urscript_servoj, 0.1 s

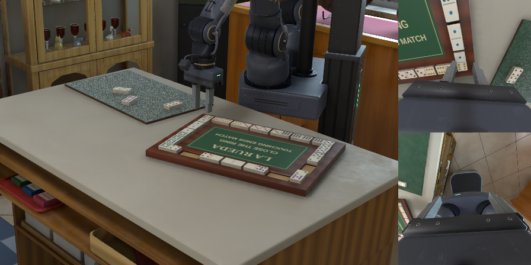R joints -52 16 -2 90 -12 89 52, 309 3 316, 0 0 -100, 0 -100 0, 110. L joints 79 2 10 120 -12 40 7, 159 506 65, 0 0 -100, 93 -37 0, 37. Torso joints 482. Base. Camera -447 2178 713, 32 -87 -38, -93 -35 3
servoj([-0.9131, 0.2783, -0.0339, 1.5789, -0.2114, 1.5605, 0.9110]) # right
rq_move(0) # right
servoj([1.3812, 0.0330, 0.1787, 2.0879, -0.2075, 0.7024, 0.1258]) # left
rq_move(170) # left
set_torso([0.482])
set_base([0.000, 0.000, 0.0000])

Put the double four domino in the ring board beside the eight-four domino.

servoj([1.2355, 0.0329, 0.2728, 2.1412, -0.3171, 0.6995, 0.4076]) # left
